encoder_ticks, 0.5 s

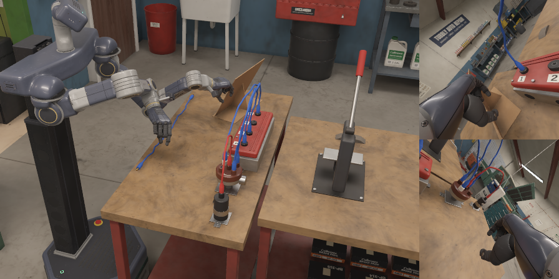R joints -17 109 -119 90 81 -112 133, 429 -15 150, 12 -37 -92, 76 -57 32, 21, tips 15 21 125, 15 72 126, 7 43 74, -10 40 66, -21 39 60. L joints 28 42 -30 92 -30 -92 38, 575 412 162, 13 41 -90, -60 -69 -41, 21, tips 15 -21 124, 15 -72 125, 6 -43 74, -10 -40 66, -21 -39 59. Torso joints 585. Base. Camera 1040 -1425 1137, -24 81 -54, 96 29 1
1859,3287,696,3070,2965,779,3557,21,15,21,125,15,72,126,7,43,74,-10,40,66,-21,39,60,2367,2526,1705,3093,1702,1005,2480,21,15,-21,124,15,-72,125,6,-43,74,-10,-40,66,-21,-39,59,585,0,0,2048

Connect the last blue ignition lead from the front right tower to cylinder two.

1775,3274,641,3086,3019,778,3409,21,15,21,125,15,71,125,6,43,73,-10,40,65,-21,39,60,2435,2485,1645,3172,1738,1021,2236,21,15,-21,124,15,-72,125,6,-43,74,-10,-40,66,-21,-39,59,585,0,0,2048
